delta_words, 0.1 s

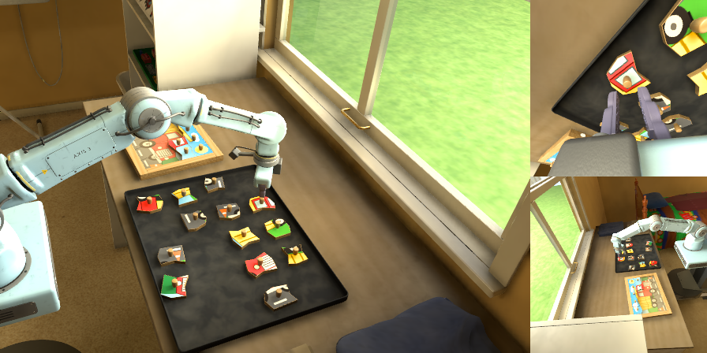R 58 864 1080, 0 100 0, -12 0 -99, 25. Base. Camera 1689, 4 61 79, 100 -7 0

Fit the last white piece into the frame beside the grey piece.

R right 3 down 12 near 2 tipaway 0 B500500500
